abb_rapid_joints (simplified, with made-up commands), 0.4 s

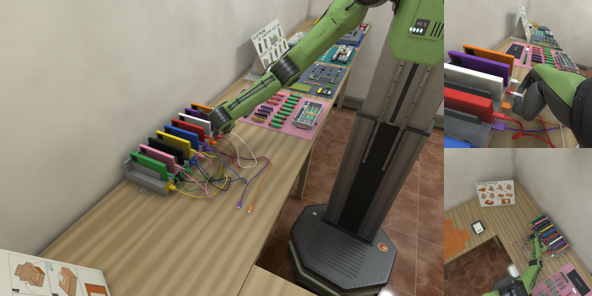R joints 15 34 50 -101 165, 300 -571 81, -1 -40 -92, -100 -5 4, 0, tips 18 36 106, 19 54 108, 7 45 62, -10 44 56. Torso joints 884. Base. Camera 1056 40 789, -61 -48 -63, -60 80 -2
MoveAbsJ [14.8,33.9,50.3,-100.9,164.9], v10, fine, tool0;
g_MoveTo 0.0;
Set_thumb [17.5,35.7,106.4];
Set_index [18.8,53.6,108.0];
Set_middle [6.7,45.1,62.0];
Set_ring [-9.9,43.7,55.7];
Set_torso [883.8];
Set_base [0.0,0.0,0.0];

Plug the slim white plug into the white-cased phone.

MoveAbsJ [17.8,34.7,44.5,-98.0,162.9], v60, fine, tool0;
Set_thumb [18.0,42.7,102.6];
Set_index [19.9,47.2,104.1];
Set_middle [6.7,44.4,62.7];
Set_ring [-9.9,43.8,55.7];
